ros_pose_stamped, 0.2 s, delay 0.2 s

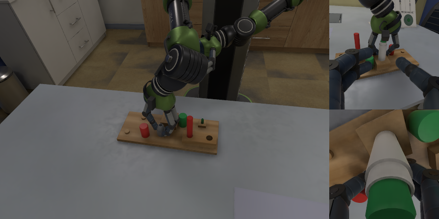R 630 -32 36, 12 -1 -99, 9 100 0, 16, tips 0 -16 145, 12 16 146, -12 19 146. L 451 1 138, 97 -17 -16, -17 -98 0, 34, tips 0 26 145, 12 -25 146, -12 -25 146. Base. Camera 978 182 520, -62 -34 -71, -41 91 -8
right_pose: {position: {x: 0.6298, y: -0.0316, z: 0.0362}, orientation: {x: 0.046, y: 0.997, z: -0.004, w: 0.060}}
right_gripper: {position: 0.0165}
right_thumb: {thumb_x: 0.0000, thumb_y: -0.0163, thumb_z: 0.1447}
right_index: {index_x: 0.0115, index_y: 0.0160, index_z: 0.1462}
right_middle: {middle_x: -0.0115, middle_y: 0.0186, middle_z: 0.1463}
left_pose: {position: {x: 0.4513, y: 0.0011, z: 0.1377}, orientation: {x: 0.758, y: -0.066, z: 0.647, w: 0.057}}
left_gripper: {position: 0.0337}
left_thumb: {thumb_x: 0.0000, thumb_y: 0.0260, thumb_z: 0.1455}
left_index: {index_x: 0.0115, index_y: -0.0247, index_z: 0.1462}
left_middle: {middle_x: -0.0115, middle_y: -0.0247, middle_z: 0.1462}
base: {forward: 0.0000, left: 0.0000, turn_left: 0.000}

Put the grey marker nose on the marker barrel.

right_pose: {position: {x: 0.6298, y: -0.0312, z: 0.0515}, orientation: {x: 0.046, y: 0.997, z: -0.004, w: 0.060}}
right_gripper: {position: 0.0016}
right_thumb: {thumb_x: 0.0000, thumb_y: -0.0037, thumb_z: 0.1397}
right_index: {index_x: 0.0115, index_y: 0.0055, index_z: 0.1422}
right_middle: {middle_x: -0.0115, middle_y: 0.0076, middle_z: 0.1423}
left_pose: {position: {x: 0.4515, y: 0.0011, z: 0.1366}, orientation: {x: 0.758, y: -0.066, z: 0.647, w: 0.058}}
left_gripper: {position: 0.0336}
left_thumb: {thumb_x: 0.0000, thumb_y: 0.0258, thumb_z: 0.1451}
left_index: {index_x: 0.0115, index_y: -0.0251, index_z: 0.1463}
left_middle: {middle_x: -0.0115, middle_y: -0.0251, middle_z: 0.1463}
base: {forward: 0.0001, left: 0.0000, turn_left: 0.000}
